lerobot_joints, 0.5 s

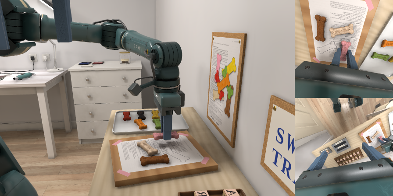R joints 125 33 -100 102 -59 94 -112, 402 -109 316, 0 0 -100, 0 100 0, 110. L joints 81 35 -92 83 -97 83 -111, 525 182 51, 0 1 -100, -35 94 1, 19. Torso joints 416. Base. Camera 599 -361 322, -21 93 -30, 98 22 -2
{"right_j1.pos": 125.2, "right_j2.pos": 32.7, "right_j3.pos": -99.5, "right_j4.pos": 102.1, "right_j5.pos": -59.3, "right_j6.pos": 93.8, "right_j7.pos": -112.0, "right_grip.pos": 100, "left_j1.pos": 81.4, "left_j2.pos": 34.7, "left_j3.pos": -91.8, "left_j4.pos": 82.7, "left_j5.pos": -96.7, "left_j6.pos": 83.0, "left_j7.pos": -110.8, "left_grip.pos": 18, "t1.pos": 415.5, "forward.pos": 0.0, "left.pos": 0.0, "turn_left.pos": 0.0}

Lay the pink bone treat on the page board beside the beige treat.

{"right_j1.pos": 125.2, "right_j2.pos": 32.7, "right_j3.pos": -99.5, "right_j4.pos": 102.1, "right_j5.pos": -59.3, "right_j6.pos": 93.8, "right_j7.pos": -112.0, "right_grip.pos": 100, "left_j1.pos": 80.2, "left_j2.pos": 34.5, "left_j3.pos": -92.1, "left_j4.pos": 82.3, "left_j5.pos": -97.6, "left_j6.pos": 81.3, "left_j7.pos": -111.0, "left_grip.pos": 13, "t1.pos": 415.5, "forward.pos": 0.0, "left.pos": 0.0, "turn_left.pos": 0.0}
